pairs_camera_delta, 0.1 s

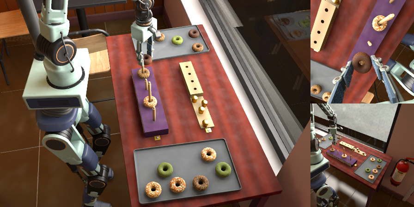R -43 -200 1378, 1 64 77, -59 62 -52, 51. Base. Camera 1113, -1 -64 -76

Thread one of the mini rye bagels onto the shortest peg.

position x=+1 y=+43 z=-2 rotation rx=-0.4 ry=+0.0 rz=+0.0 grip=-1 | base forward=+0 left=+0 turn_left=+0.0
